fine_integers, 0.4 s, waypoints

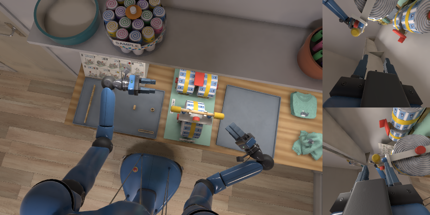R 460 -380 321, 62 78 -4, -7 0 -100, 48. L 593 39 341, 13 -99 -7, 93 15 -34, 47. Base. Camera 276 -62 1312, 22 4 -98, 18 -98 0
46018,-38000,32131,-15296,5813,-4707,4773,59293,3865,34083,9510,15634,-13265,4735,0,0,0

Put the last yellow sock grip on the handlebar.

done
